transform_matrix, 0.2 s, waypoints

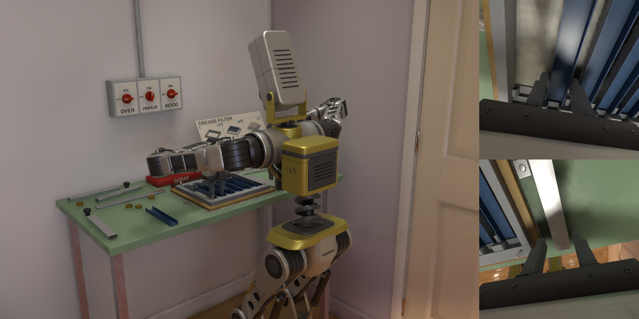R 322 -215 60, 0 0 -100, -4 -100 0, 43. L 380 61 25, 0 0 -100, -2 -100 0, 35. Base. Camera -1020 1057 652, 75 -60 -27, -63 -78 -3
right matrix: 0.999 -0.041 -0.001 0.322 -0.041 -0.999 -0.001 -0.215 -0.001 0.001 -1.000 0.060; gripper: 0.043
left matrix: 1.000 -0.023 -0.002 0.380 -0.023 -1.000 0.000 0.061 -0.002 0.000 -1.000 0.025; gripper: 0.035
base: 0.000 0.000 0.000

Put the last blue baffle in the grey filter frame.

left matrix: 1.000 -0.023 0.000 0.380 -0.023 -1.000 0.000 0.061 0.000 0.000 -1.000 0.027; gripper: 0.045
